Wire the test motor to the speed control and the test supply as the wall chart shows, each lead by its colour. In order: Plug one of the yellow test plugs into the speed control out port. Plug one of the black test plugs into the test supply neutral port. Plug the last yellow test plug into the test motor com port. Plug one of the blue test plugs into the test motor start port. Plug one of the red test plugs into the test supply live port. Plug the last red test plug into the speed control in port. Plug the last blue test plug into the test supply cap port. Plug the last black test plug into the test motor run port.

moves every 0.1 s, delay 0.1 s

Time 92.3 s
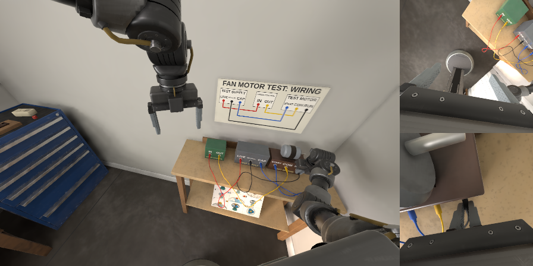C541 R652682369506597523597500474012e600629297 L484566330500600500598500522110e440482280

R502499503
R501499500
R500499499
R500499498
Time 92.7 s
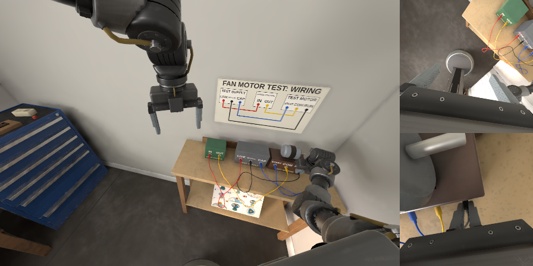C541 R652682368507597524597500474012e599630296 L484566330500600500598500522110e440482280

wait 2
R499499499
hold
R499499499500500500521
hold
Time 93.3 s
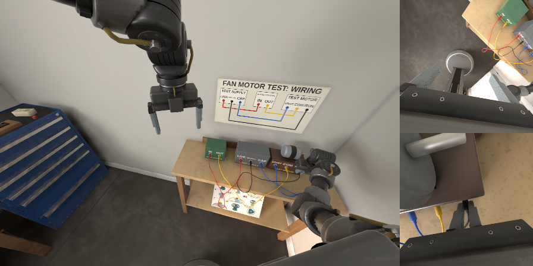C541 R652682368507597525597499474012e599630295 L484566330500600500598500522110e439482279

hold
hold
hold
hold
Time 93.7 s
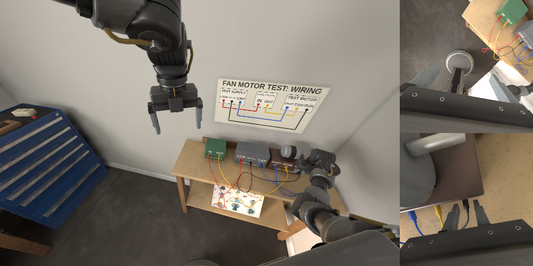C541 R652682368507597525597499474033e599630295 L484566330500600500598500522110e440482280

hold
hold
R499497498
R497483489501500500500
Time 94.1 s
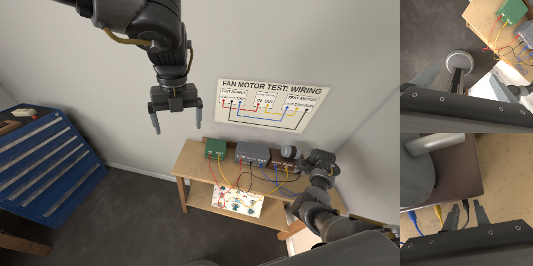C541 R652682368507597525597500474033e599630295 L484566330500600500598500522110e440482280

R494469477502500500500
R493459468504500498500
R492455464507500496500
R492453463512499492500
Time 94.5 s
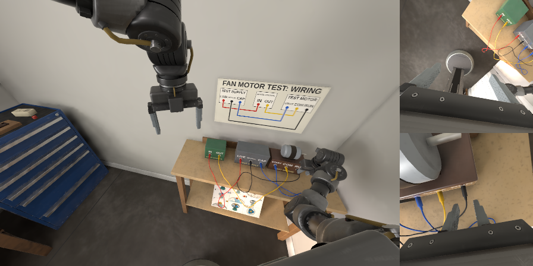C541 R650671360508596528597499474033e591635293 L484566330500600500598500522110e439482280

R493456465515500489500
R495472476510500491500e465502510
Re486499507
hold
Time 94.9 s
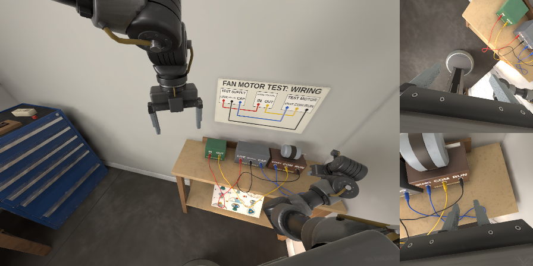C541 R648654347519588544596492474033e574638296 L484566330500600500598500522110e440482280

hold
R501500500
hold
R498498499
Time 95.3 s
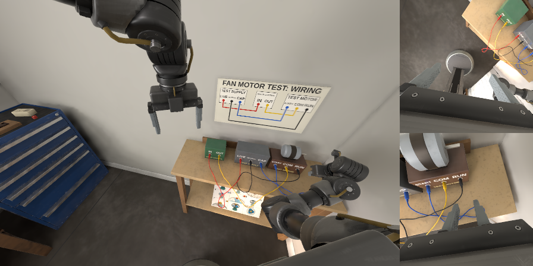C541 R648654347520588544596492474033e573637296 L484566330500600500598500522110e439482279

R498498499
hold
hold
hold
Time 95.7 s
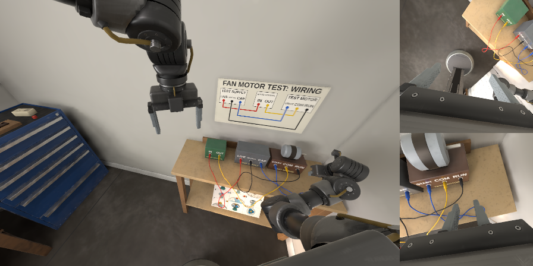C541 R648654346520588544596491474033e573637296 L484566330500600500598500522110e440482280

hold
hold
hold
hold
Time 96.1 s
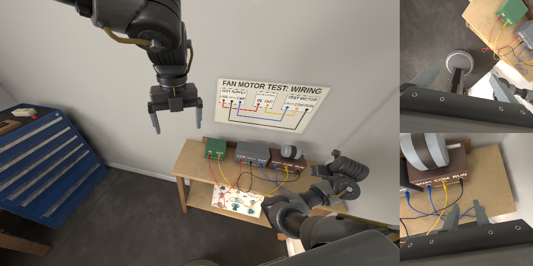C541 R648654346520588544596491474033e573637296 L484565330500600500598500522110e440482280

hold
hold
hold
hold
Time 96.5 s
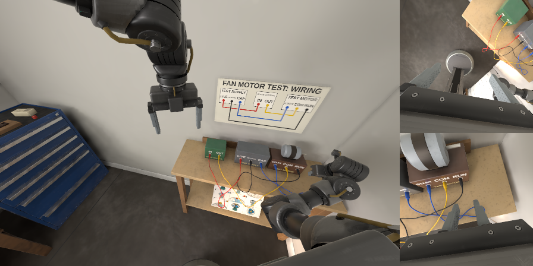C541 R648654346520588544596491474033e573637296 L484566330500600500598500522110e440482280

hold
hold
hold
hold
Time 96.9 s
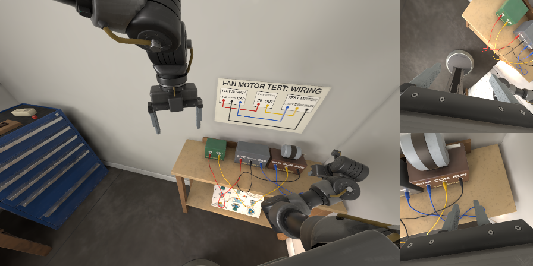C541 R648654346520588544596491474033e573637296 L484566330500600500598500522110e440482280

done
